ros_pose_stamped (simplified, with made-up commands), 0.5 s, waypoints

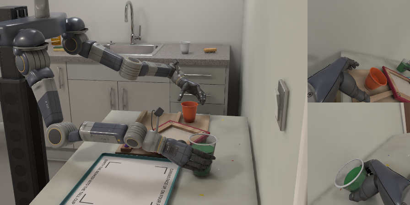R 733 -318 71, 70 59 -41, 65 -76 1, 74, tips 14 3 125, 21 95 127, 3 89 125, -12 89 122, -28 91 108. L 639 229 87, 1 -87 -49, -100 -2 0, 94, tips 15 7 124, 21 -101 126, 4 -102 125, -13 -102 122, -28 -101 104. Base. Camera 806 -1499 646, -19 93 -31, 98 19 -2
right_pose: {position: {x: 0.7333, y: -0.3184, z: 0.0712}, orientation: {x: -0.787, y: -0.292, z: -0.511, w: 0.186}}
right_gripper: {position: 0.0741}
right_thumb: {thumb_x: 0.0144, thumb_y: 0.0026, thumb_z: 0.1254}
right_index: {index_x: 0.0205, index_y: 0.0945, index_z: 0.1270}
right_middle: {middle_x: 0.0035, middle_y: 0.0888, middle_z: 0.1255}
right_ring: {ring_x: -0.0123, ring_y: 0.0886, ring_z: 0.1216}
right_little: {little_x: -0.0276, little_y: 0.0907, little_z: 0.1084}
left_pose: {position: {x: 0.6387, y: 0.2288, z: 0.0874}, orientation: {x: 0.615, y: -0.606, z: 0.360, w: 0.353}}
left_gripper: {position: 0.0939}
left_thumb: {thumb_x: 0.0151, thumb_y: 0.0075, thumb_z: 0.1243}
left_index: {index_x: 0.0211, index_y: -0.1013, index_z: 0.1257}
left_middle: {middle_x: 0.0040, middle_y: -0.1016, middle_z: 0.1253}
left_ring: {ring_x: -0.0125, ring_y: -0.1019, ring_z: 0.1216}
left_little: {little_x: -0.0282, little_y: -0.1013, little_z: 0.1040}
base: {forward: 0.0000, left: 0.0000, turn_left: 0.000}

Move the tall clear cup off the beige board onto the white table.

right_pose: {position: {x: 0.7231, y: -0.3273, z: 0.0735}, orientation: {x: -0.787, y: -0.293, z: -0.510, w: 0.187}}
right_gripper: {position: 0.0960}
right_thumb: {thumb_x: 0.0154, thumb_y: -0.0094, thumb_z: 0.1237}
right_index: {index_x: 0.0214, index_y: 0.1059, index_z: 0.1243}
right_middle: {middle_x: 0.0035, middle_y: 0.1023, middle_z: 0.1255}
right_ring: {ring_x: -0.0123, ring_y: 0.1026, ring_z: 0.1217}
right_little: {little_x: -0.0277, little_y: 0.1025, little_z: 0.1036}
left_pose: {position: {x: 0.6385, y: 0.1739, z: 0.0675}, orientation: {x: 0.615, y: -0.607, z: 0.360, w: 0.351}}
left_gripper: {position: 0.0936}
left_thumb: {thumb_x: 0.0150, thumb_y: 0.0077, thumb_z: 0.1239}
left_index: {index_x: 0.0211, index_y: -0.1009, index_z: 0.1253}
left_middle: {middle_x: 0.0040, middle_y: -0.1010, middle_z: 0.1248}
left_little: {little_x: -0.0281, little_y: -0.1019, little_z: 0.1037}
base: {forward: -0.0002, left: -0.0001, turn_left: 0.000}
